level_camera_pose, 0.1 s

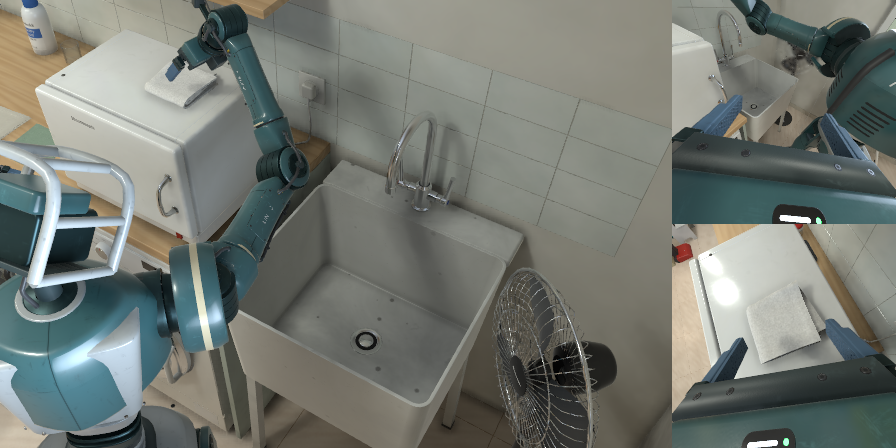R -297 841 1261, -49 75 45, 68 0 74, 110. L -551 905 882, 95 32 -5, -6 5 -100, 110. Camera 1613, 1 73 68, 100 -2 0
R426710565451575545568500574110 L362726470595532495494505400110

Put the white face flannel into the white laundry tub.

R420710568447575540560500580110
